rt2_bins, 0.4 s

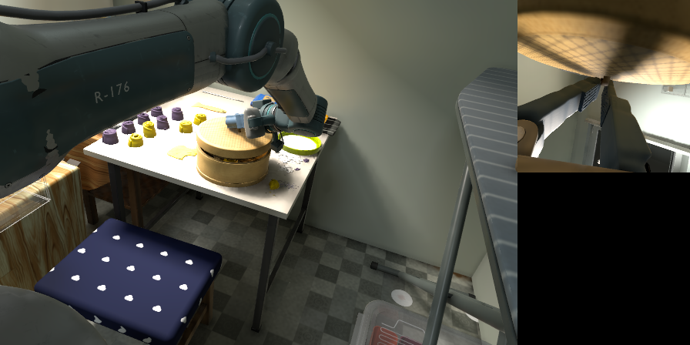R 664 -506 685, 84 35 -41, -33 94 10, 7. Camera -147 -177 1090, 75 -39 -53, -40 -91 10

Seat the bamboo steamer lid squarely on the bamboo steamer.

0 128 128 117 128 128 128 255
